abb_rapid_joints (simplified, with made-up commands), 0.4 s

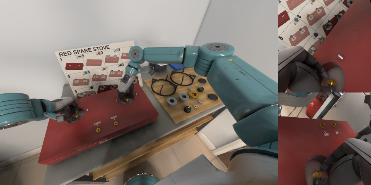R joints 104 33 -99 83 129 -70 -75, 505 -98 893, 0 0 -100, -43 90 0, 8, tips 15 30 125, 16 64 125, 7 43 74. L joints 114 49 -109 126 55 -62 72, 500 154 893, -1 0 -100, -96 27 1, 9, tips 15 -30 124, 15 -64 125, 7 -43 74. Torso joints 218. Base. Head -23 46. Camera 181 -31 1272, 64 -27 -72, -39 -92 0
T_ROB_R: MoveAbsJ [104.3,32.6,-98.9,82.8,128.8,-69.7,-74.7], v10, fine, tool0;
T_ROB_R: g_MoveTo 8.5;
T_ROB_R: Set_thumb [15.0,30.1,124.5];
T_ROB_R: Set_index [15.6,63.8,125.2];
T_ROB_R: Set_middle [6.6,43.3,74.0];
T_ROB_L: MoveAbsJ [113.9,49.3,-109.3,125.9,55.0,-61.8,72.5], v10, fine, tool0;
T_ROB_L: g_MoveTo 8.5;
T_ROB_L: Set_thumb [14.9,-30.3,124.0];
T_ROB_L: Set_index [15.1,-64.2,125.0];
T_ROB_L: Set_middle [6.7,-43.5,73.8];
Set_torso [217.7];
Set_base [0.0,0.0,0.0];
Set_head [-22.8,45.8];

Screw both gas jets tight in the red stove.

T_ROB_R: MoveAbsJ [103.2,14.0,-99.4,59.7,127.6,-101.4,-118.8], v300, fine, tool0;
T_ROB_R: g_MoveTo 8.6;
T_ROB_R: Set_thumb [14.9,30.1,124.5];
T_ROB_R: Set_index [15.2,63.1,125.1];
T_ROB_R: Set_middle [6.6,43.4,74.2];
T_ROB_L: MoveAbsJ [110.7,33.9,-106.8,122.3,56.7,-93.5,119.1], v200, fine, tool0;
T_ROB_L: Set_thumb [15.6,-31.0,124.0];
T_ROB_L: Set_index [14.8,-64.1,125.0];
T_ROB_L: Set_middle [6.6,-43.6,74.0];
Set_base [0.0,-0.1,0.0];
Set_head [-22.7,45.8];
